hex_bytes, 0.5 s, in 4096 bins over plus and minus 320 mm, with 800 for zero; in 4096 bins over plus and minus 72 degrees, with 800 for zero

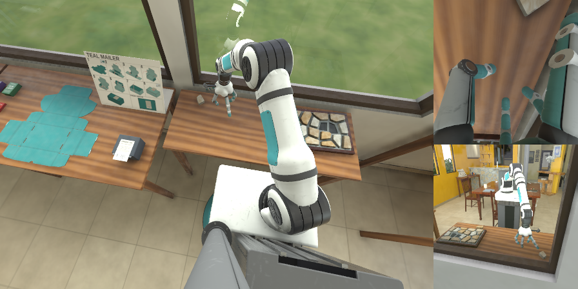R 40 815 630, 1 100 0, 82 -1 57, 68, tips 0 -42 147, 113 -37 129, 25 34 147, -25 34 146, -112 -37 129. Base. Camera 894, 0 92 39, 100 0 0

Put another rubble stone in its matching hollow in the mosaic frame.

A9564284880A8028AA928800800800800800800800800800800800800800800800800800800
